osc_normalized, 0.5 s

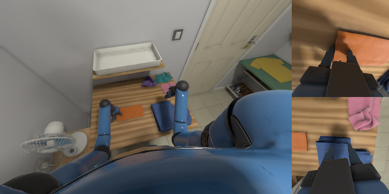R 486 -321 933, 33 5 -94, 17 -99 1, 47. L 497 139 779, 0 -17 -99, 0 -99 17, 46. Base. Camera 98 -18 1609, 53 -14 -84, -26 -97 0

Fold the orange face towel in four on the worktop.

[0.000, 0.000, 0.000, 0.000, 0.000, 0.000, 0.01, -0.003, -0.016, -0.022, 0.000, 0.000, 0.000, 0.13, 0.000, 0.000, 0.000]
